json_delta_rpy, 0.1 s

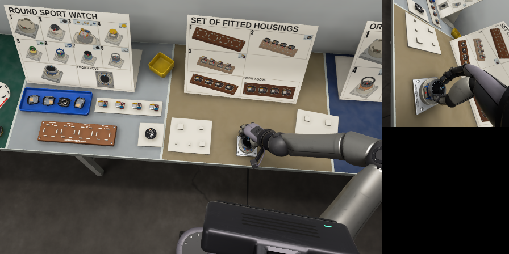R 444 -85 52, 0 0 -100, 85 52 0, 32, tips 10 15 104, 20 58 105, 6 62 105, -8 36 48. Base. Camera 65 110 1165, 36 0 -93, -3 -100 -1

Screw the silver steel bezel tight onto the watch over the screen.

{"arm": {"position": {"x": 0.3, "y": -0.2, "z": -0.1}, "rotation": {"roll": -0.1, "pitch": -0.1, "yaw": -11.4}, "grip": 0.22}, "base": {"forward": 0.3, "left": -0.1, "turn_left": 0.0}}
